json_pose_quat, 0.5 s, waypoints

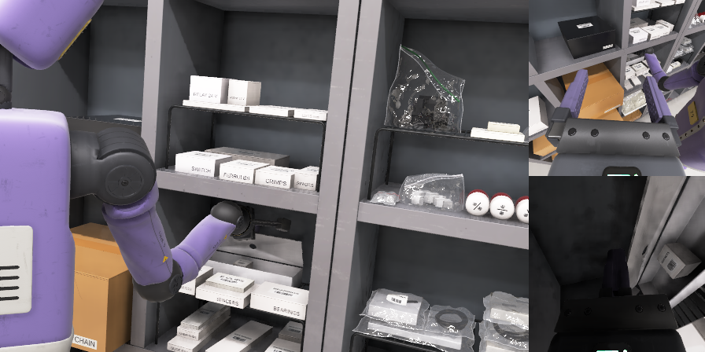R 368 -535 1088, 68 -66 -33, -40 5 -92, 0. L 294 104 1402, 27 -96 -8, -96 -26 -12, 68. Camera -795 -13 1420, 90 -41 -16, -40 -91 9
{"right": {"position": [0.368, -0.535, 1.088], "rotation": [0.161, -0.406, 0.708, -0.555], "gripper": 0.000}, "left": {"position": [0.294, 0.104, 1.402], "rotation": [0.376, 0.559, -0.478, 0.564], "gripper": 0.068}}

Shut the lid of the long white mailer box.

{"right": {"position": [0.348, -0.514, 1.043], "rotation": [0.140, -0.436, 0.756, -0.469]}, "left": {"rotation": [0.375, 0.559, -0.478, 0.565]}}
